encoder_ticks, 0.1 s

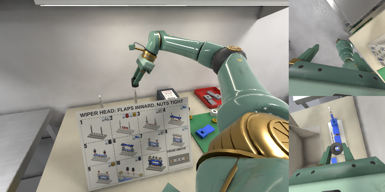R joints 110 73 -102 75 -88 90 -82, 513 -462 259, 28 42 -86, 82 -57 -1, 35. L joints 145 52 -118 98 164 -123 84, 424 304 402, 0 0 -100, 0 -100 0, 110. Torso joints 393. Base. Head -49 35. Camera 106 -66 567, 54 -61 -58, -75 -66 0
3296,2876,889,2907,1042,3078,1116,35,3696,2637,704,3164,3908,645,3006,110,393,0,0,2048,1494,2451

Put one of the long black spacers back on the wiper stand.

3284,2881,890,2916,1047,3062,1120,0,3696,2637,704,3165,3909,645,3006,110,393,0,0,2048,1495,2452
